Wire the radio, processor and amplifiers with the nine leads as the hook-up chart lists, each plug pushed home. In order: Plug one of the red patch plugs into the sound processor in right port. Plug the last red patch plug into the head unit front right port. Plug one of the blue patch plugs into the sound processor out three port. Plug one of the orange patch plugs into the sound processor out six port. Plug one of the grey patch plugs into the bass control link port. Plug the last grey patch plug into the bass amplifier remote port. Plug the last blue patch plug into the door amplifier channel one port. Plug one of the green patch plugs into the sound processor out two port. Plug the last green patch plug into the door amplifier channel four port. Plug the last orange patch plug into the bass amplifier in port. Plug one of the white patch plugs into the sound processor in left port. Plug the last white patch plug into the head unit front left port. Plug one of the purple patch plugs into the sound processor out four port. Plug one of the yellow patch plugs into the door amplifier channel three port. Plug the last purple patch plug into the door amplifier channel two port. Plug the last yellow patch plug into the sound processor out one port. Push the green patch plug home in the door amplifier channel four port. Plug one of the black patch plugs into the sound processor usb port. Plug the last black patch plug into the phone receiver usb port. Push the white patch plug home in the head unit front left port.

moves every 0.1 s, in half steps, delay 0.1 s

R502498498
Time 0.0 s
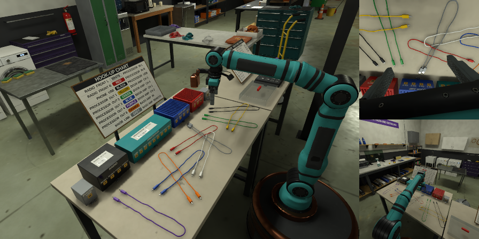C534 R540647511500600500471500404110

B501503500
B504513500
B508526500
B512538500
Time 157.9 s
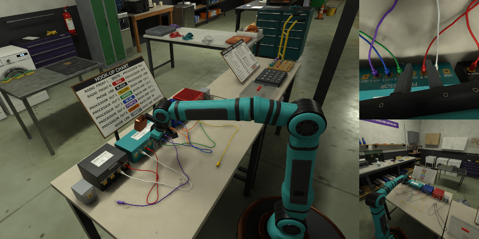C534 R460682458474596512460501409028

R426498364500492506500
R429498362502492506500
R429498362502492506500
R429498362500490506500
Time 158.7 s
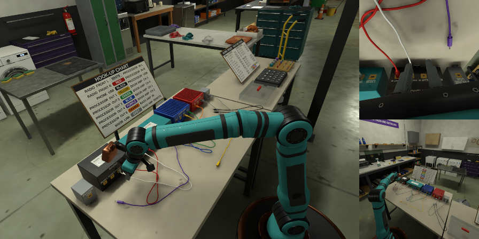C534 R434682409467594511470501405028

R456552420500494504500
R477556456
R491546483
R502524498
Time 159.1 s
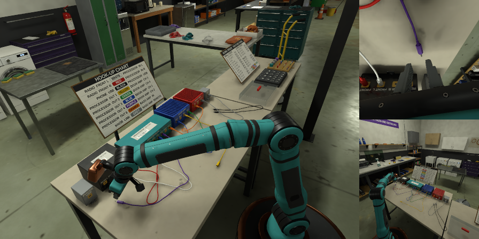C534 R425690393464593510473501404028

hold
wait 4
R502496502
R502496504
hold
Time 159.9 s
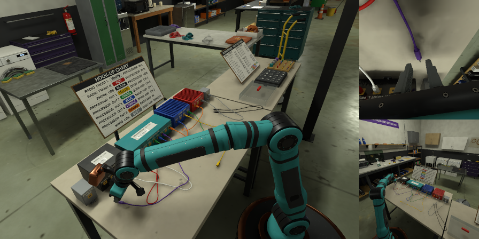C534 R425693393464593510474500404028

hold
hold
R508502499
R512510495500498500500
R512518495
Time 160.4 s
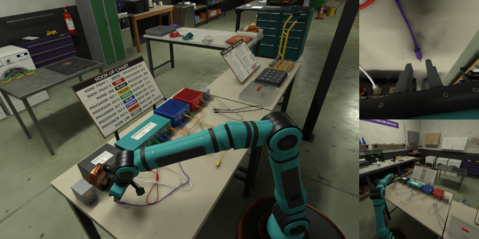C534 R425693393464593510474500404028

R508522497
R504528500
R504528502
R504522502
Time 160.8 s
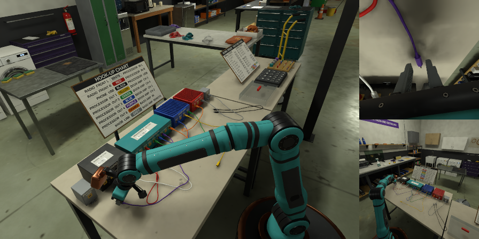C534 R426697392464593510474500403028

R502514502500500500473
R502504500
hold
hold
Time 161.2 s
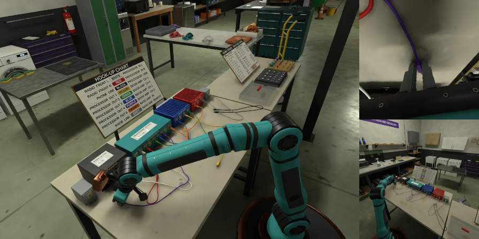C534 R426701392464593510474500403012

R502496500
R504482504
R505462508
R511424517
R516392523
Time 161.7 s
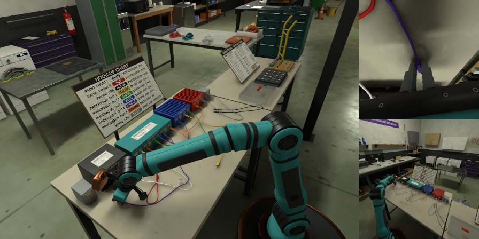C534 R426698393464593510474500403012

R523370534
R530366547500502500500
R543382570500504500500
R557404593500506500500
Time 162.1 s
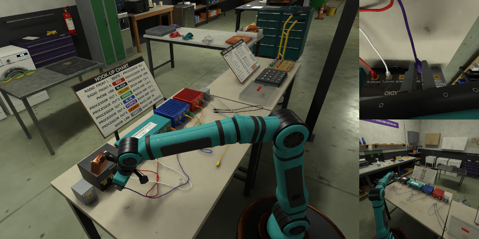C534 R430678398464593510474500403012

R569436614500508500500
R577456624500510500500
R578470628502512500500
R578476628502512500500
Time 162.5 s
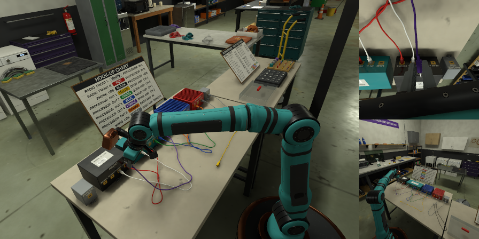C534 R440665416464593511470499405013

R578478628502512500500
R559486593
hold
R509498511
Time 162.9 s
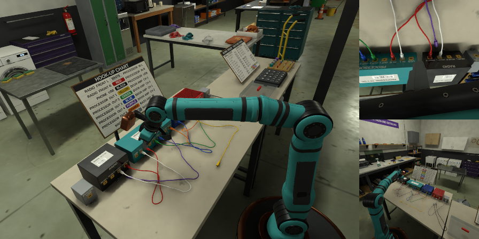C534 R453661438465593513464499407000

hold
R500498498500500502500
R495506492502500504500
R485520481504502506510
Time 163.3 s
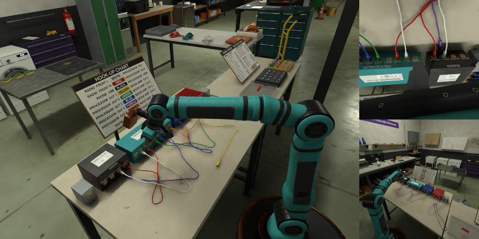C534 R454661439465593514463500407000

R469544461507502513509
R452564444509502519512
R441580433510502525500
R439588437508502525500
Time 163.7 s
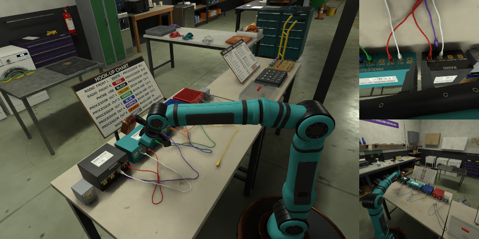C534 R449668434459590517462500407012

R443592455507502519500
R452588476503502512500
R464572493
R478548502500500504503
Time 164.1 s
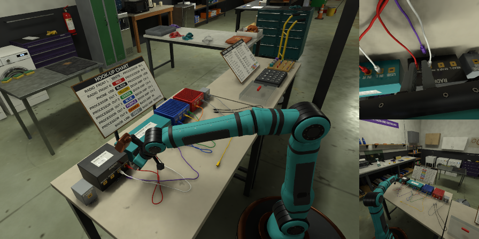C534 R439684425449583522461500408012

R492522505
hold
hold
hold
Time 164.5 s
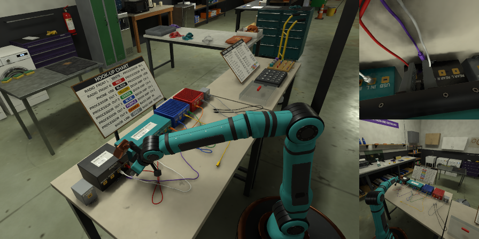C534 R436691425448583522461500408015

R502498500
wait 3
R496504500
R492512501500500500508
R484522503
R482526505
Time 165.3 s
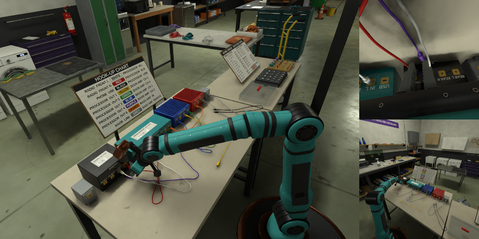C534 R435692425448583522461500408019

R482526505
R482524503
R484522503
R486520503
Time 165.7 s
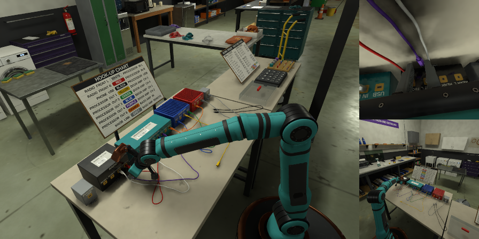C534 R431697426448583522461500408023

R490516505
R494512504500500500477
hold
hold
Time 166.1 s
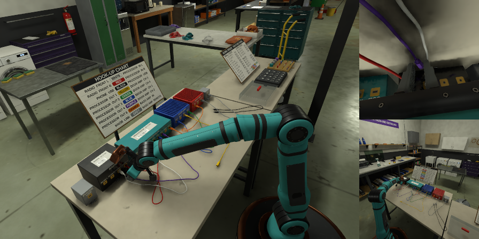C534 R429699426448582522461500408013

hold
R500502502
R510490499
R522474498
R543444493
R557420494
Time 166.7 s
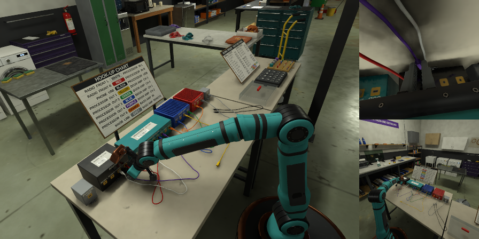C534 R430698426448583522461500408011

R566396507
R566384525
R564380553
R566386575500502500500
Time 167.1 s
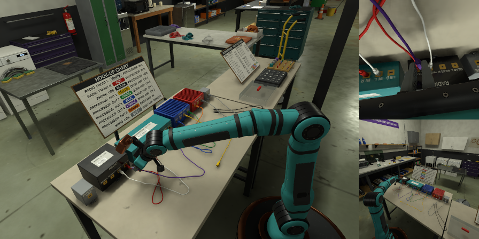C534 R441682427448582522461500408011

R577412598500506500500
R589438613500508500500
R599464622502510500500
R600480626502510500500
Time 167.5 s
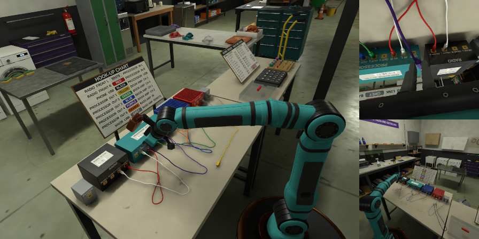C534 R453666442448582523459499409011

R598492628502510498500
R596498632500510498500
R592506634500510498500
R590512635502510500500
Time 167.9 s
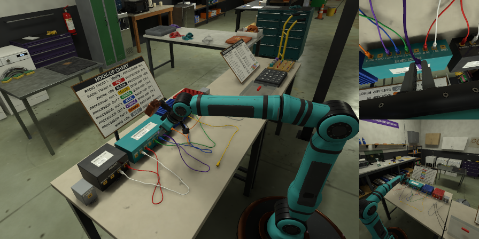C534 R471663465450583525454499411011

R586520637502510500500
R584524637502510498500
R579528639502510498500
R577532638502508498500
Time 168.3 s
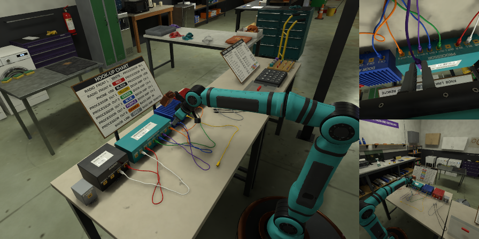C534 R486666489451582528449499414011

R575536638502508500500
R572542634500508500500
R557558619500508500500
R538574599502506498500
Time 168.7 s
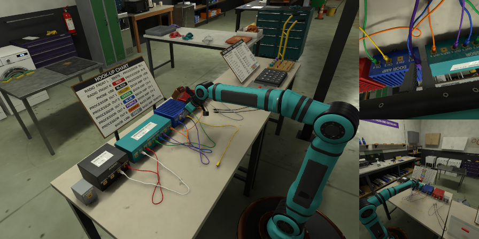C534 R499672514452582530445499416011

R511588569502504498500
R489590543
R474568526
R470536520
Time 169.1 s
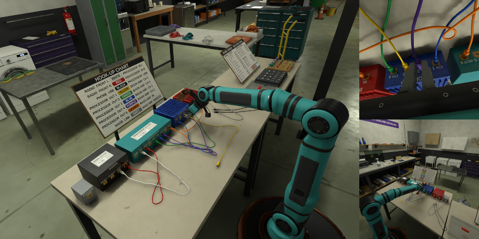C534 R503687528454583532443500418011

R479508512
hold
hold
hold
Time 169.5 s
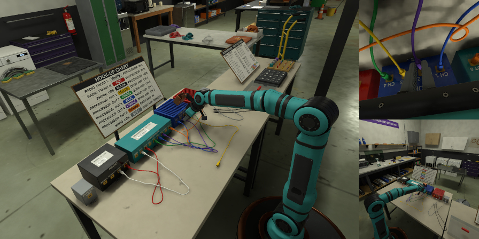C534 R498692531454583532443500418011

hold
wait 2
R500498496
R500498494
hold
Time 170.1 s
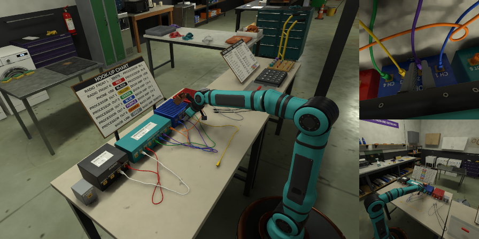C534 R498692531454583532443500418012

hold
hold
R500494498504500504500
R500490500507502511500
R500486500509502513500
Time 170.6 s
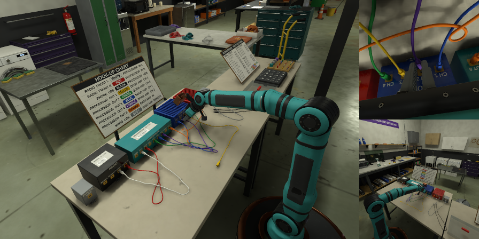C534 R498692531453582533443500418012

R498486502509502513500
R494492506507500509500
R487496507
R479498514
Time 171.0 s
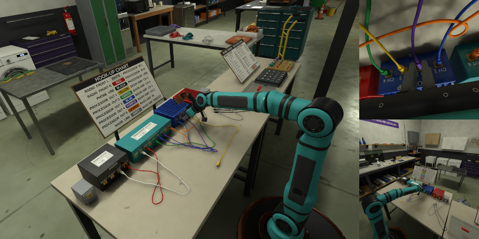C534 R498690531448577537442500418012

R468496522
R466498521
hold
hold
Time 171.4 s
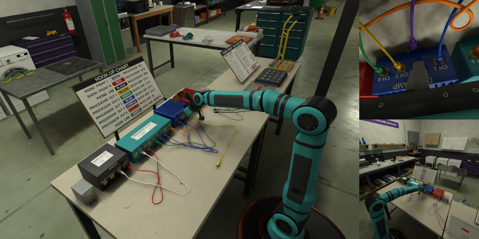C534 R493691535448578536443500418000

R504494496500500500500
hold
hold
hold
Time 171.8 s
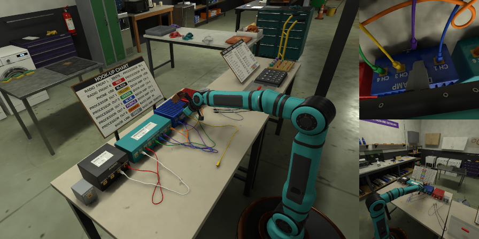C534 R493690534448578536443500418000

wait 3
R507498492
R513498489
hold
hold
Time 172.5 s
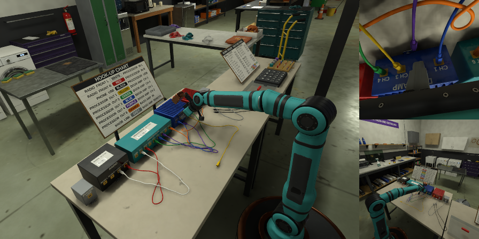C534 R494691534448578536443500418000

hold
R502496498
R508496495
R513496491
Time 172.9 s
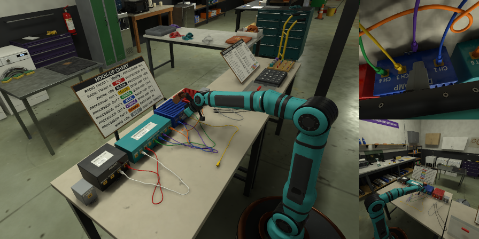C534 R495691533448577536443500418000

R511496491
hold
R502498496
hold
hold
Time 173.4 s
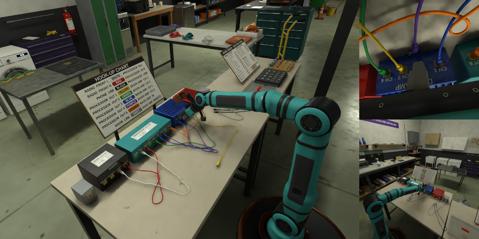C534 R496690532448577536443500418000

R502498498500500500526
hold
hold
R500496498
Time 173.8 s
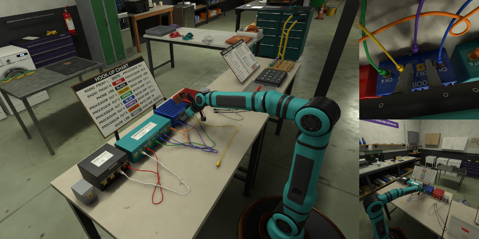C534 R496691532448578536443500418026

R500498498
R502504496494506494500
R506512496487512483500
R508518495478520472500
R508522495474526468500
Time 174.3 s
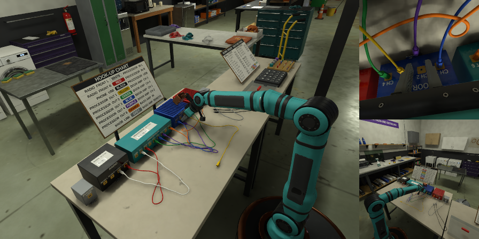C534 R497692532455582535439500421026

R508522495474526470500
R508520495478522474500
R506522496485512485500
R504528496
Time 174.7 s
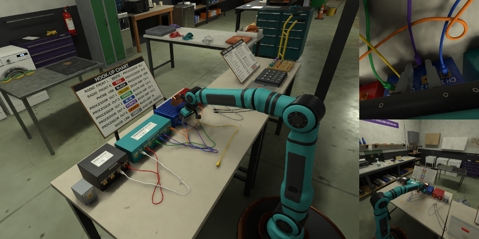C534 R498697532474593526428500431026

R502522496
R500514496500500500474
hold
R500500498
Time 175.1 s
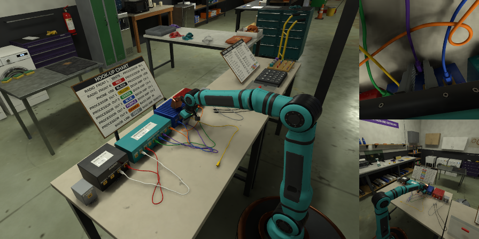C534 R498700531476594525427500431013

hold
R502498498
R506488496506494504500
R511476493511486509500
R511464491515478515500
R505460492517474519500
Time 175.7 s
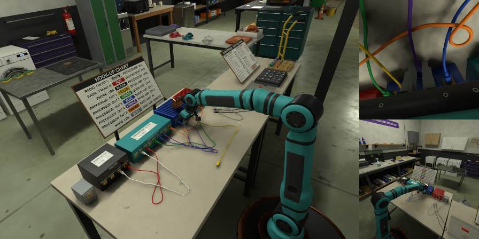C534 R499699531473593527430500429012

R498464498515476519500
R496474502513480517500
R496482500
hold
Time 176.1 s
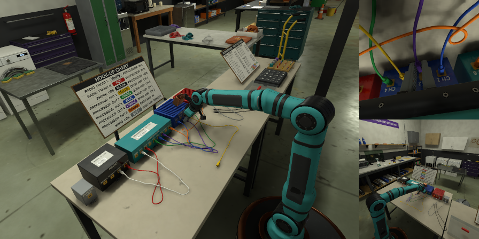C534 R499693531459586530441500419012

R500496498
hold
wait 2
R498496500500498500500
R494496502500496498500
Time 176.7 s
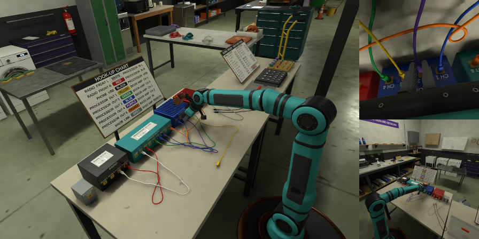C534 R499693531457585530442500418012

R490496505
R485496507
R479496512
R473496518
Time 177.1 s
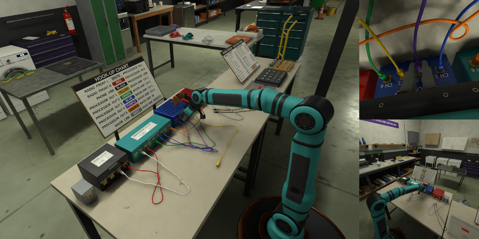C534 R497693532457586529444500417012

R475498516
hold
hold
R494498504
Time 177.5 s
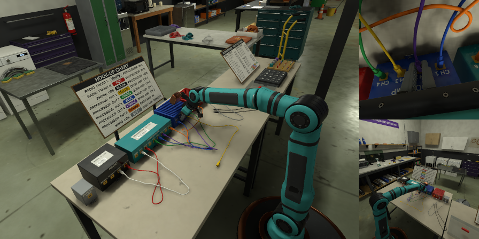C534 R494692534459586528444500417012

R498498500
R502498496
hold
hold
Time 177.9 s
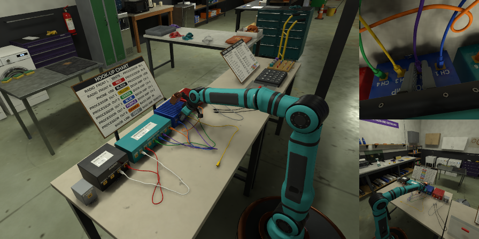C534 R494692534458586529444500417012

R502496496500500500516
hold
hold
hold
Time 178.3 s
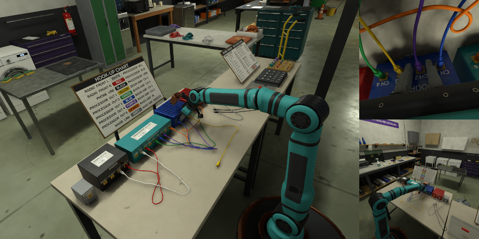C534 R494692534458586529444500417028

R502494498
R504482494
R509464489500498500500
R523444462498486498500
R537434431495470492500
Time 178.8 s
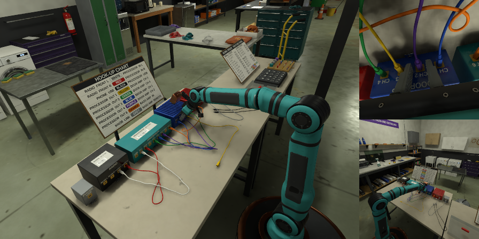C534 R495690533458586529444500417028

R553448392493450485500
R558474368492434479500
R564496353494424477500
R566502349494422475500
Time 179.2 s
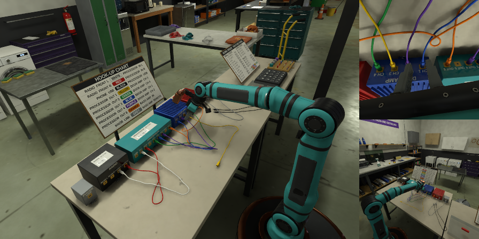C534 R503682517458590516467501406028

R568502349498422474500
R570500351500422474500
R570500353502422474500
R571500355504422474500
